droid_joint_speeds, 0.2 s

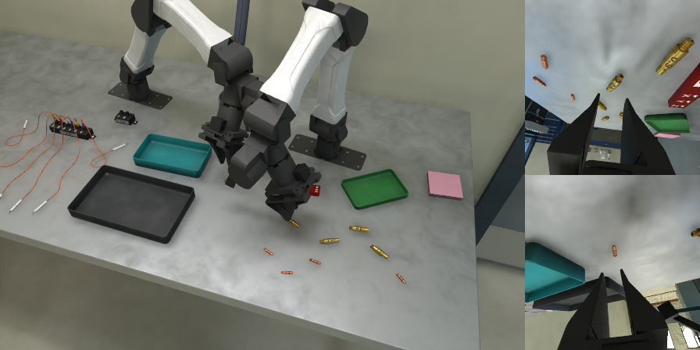R joints 72 36 74 65 121 80, 247 104 52, 52 -8 -85, 16 99 1, 22. L joints 13 2 122 62 121 103, 317 295 40, 3 53 -85, -100 3 -2, 34. Camera 861 480 763, -62 -29 -73, -42 91 0

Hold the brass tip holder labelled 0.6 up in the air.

[0.10, 0.31, -0.23, 0.18, 0.21, 0.45, 0.71, 0.00, 0.01, 0.00, 0.00, 0.00, 0.04, 0.55]
